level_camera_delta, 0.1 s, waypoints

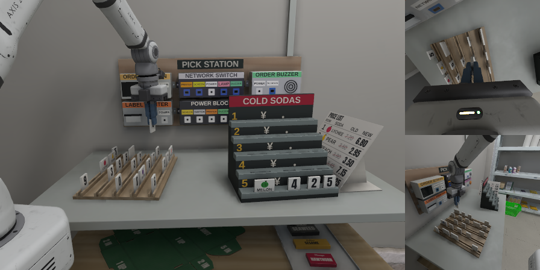R -174 173 903, 2 99 10, 97 1 -26, 4. Camera 337, 0 24 97, 100 1 0

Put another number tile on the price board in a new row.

R557460459500518500496
